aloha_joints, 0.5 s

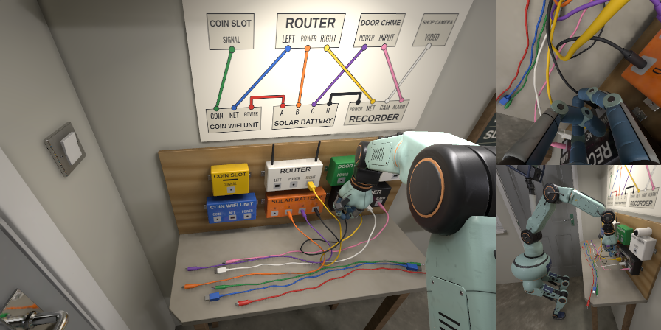R joints 20 30 81 6 54 -23, 540 -192 870, 9 -1 -100, 100 0 9, 12, tips 0 27 100, 6 4 145, -6 3 145. Torso joints 159. Base. Head -8 34. Camera 69 198 1428, 82 -11 -56, -13 -99 0
[0.349, 0.520, 1.408, 0.111, 0.945, -0.403, 0.09, 0.000, 0.027, 0.100, 0.006, 0.004, 0.145, -0.006, 0.003, 0.145, 0.159, 0.000, 0.000, 0.000, -0.132, 0.595]

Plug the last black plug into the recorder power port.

[0.351, 0.536, 1.393, 0.111, 0.944, -0.405, 0.14, 0.000, 0.027, 0.100, -0.013, 0.002, 0.134, 0.013, 0.001, 0.134, 0.159, 0.000, 0.000, 0.000, -0.131, 0.597]
